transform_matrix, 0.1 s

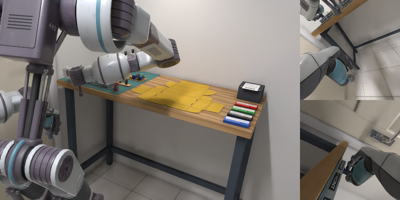R 618 175 908, 99 -9 -14, 9 100 3, 14, tips 21 39 153, 34 72 154, 9 74 154. L 274 169 688, 0 0 -100, -100 0 0, 20, tips 22 -38 153, 30 -78 154, 6 -78 154. Base. Camera -753 -479 1333, 92 16 -36, 19 -98 6
right matrix: -0.137 0.091 0.986 0.618 0.043 0.995 -0.086 0.175 -0.990 0.031 -0.140 0.908; gripper: 0.014; thumb: 0.021 0.039 0.153; index: 0.034 0.072 0.154; middle: 0.009 0.074 0.154
left matrix: 0.003 -1.000 0.001 0.274 -1.000 -0.003 0.002 0.169 -0.001 -0.001 -1.000 0.688; gripper: 0.020; thumb: 0.022 -0.038 0.153; index: 0.030 -0.078 0.154; middle: 0.006 -0.078 0.154
base: 0.000 0.000 0.000

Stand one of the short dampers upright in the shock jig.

right matrix: -0.138 0.091 0.986 0.617 0.043 0.995 -0.086 0.175 -0.989 0.030 -0.142 0.907; gripper: 0.016; thumb: 0.021 0.038 0.153; index: 0.034 0.073 0.154; middle: 0.009 0.075 0.154
left matrix: 0.003 -1.000 0.001 0.274 -1.000 -0.003 0.001 0.169 -0.001 -0.001 -1.000 0.688; index: 0.030 -0.078 0.155; middle: 0.006 -0.079 0.154
